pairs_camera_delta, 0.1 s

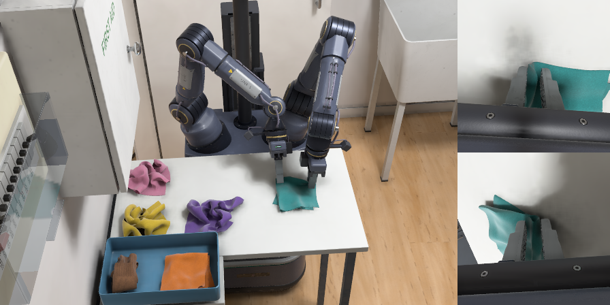R 160 81 1804, 9 99 11, 2 -11 99, 18. L 257 92 1799, -4 75 66, 3 66 -75, 16. Base. Camera 2169, -5 -75 -66

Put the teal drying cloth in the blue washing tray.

R: position x=+1 y=+1 z=+2 rotation rx=-0.3 ry=-0.2 rz=-0.2 grip=-3 | L: position x=+1 y=+2 z=+1 rotation rx=-0.1 ry=+0.0 rz=+0.0 grip=-2 | base forward=+0 left=+0 turn_left=+0.0
